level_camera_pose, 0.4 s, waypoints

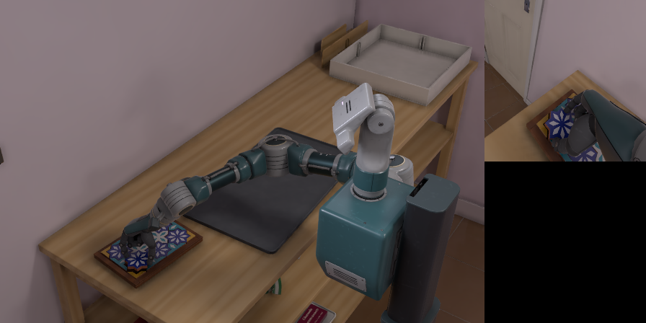R -282 1202 1264, -8 98 -18, -94 -2 33, 35, tips 15 11 124, 15 78 125, 6 45 63, -10 43 56, -22 42 51. Base. Camera 2091, 0 58 82, 100 0 0
R430800566492598482406498533035t500500500i500500500m500500500r500500500l500500500 B500500500

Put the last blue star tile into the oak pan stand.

R429801566491598482406498533020t500513499i501488498r500499500l501500500
